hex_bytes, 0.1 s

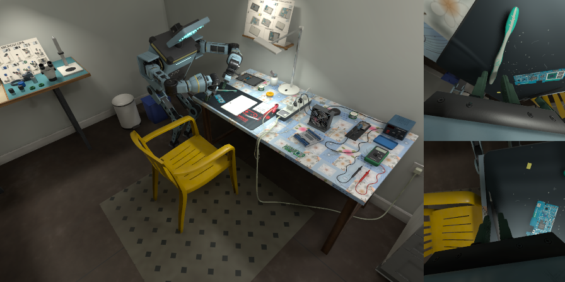R -96 1002 1620, -31 91 27, 66 1 75, 18. L 37 984 1775, -38 92 10, -23 1 -97, 30. Base. Camera 1035, -4 66 75, 100 6 0

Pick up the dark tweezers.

7F7802818800800800D5E800800800800800800B9B800800800
